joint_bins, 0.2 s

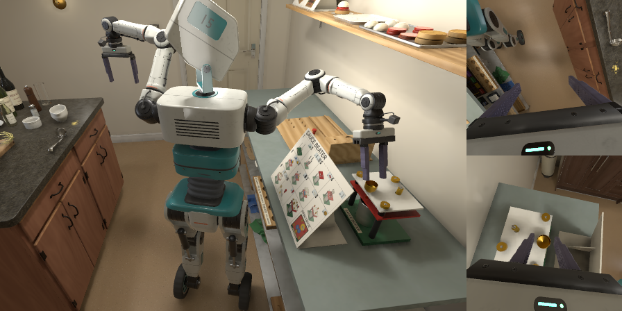R joints 109 35 69 111 66 66 12, -86 -645 239, -44 -16 -88, -34 94 0, 53. L joints 138 -9 93 85 43 98 101, 329 502 383, 0 0 -100, 0 100 0, 128. Torso joints 393. Base. Camera -906 -289 835, 81 15 -56, 18 -98 -1

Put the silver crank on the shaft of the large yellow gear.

124 118 130 130 123 137 139 105 128 128 128 128 128 128 128 255 128 128 128 128
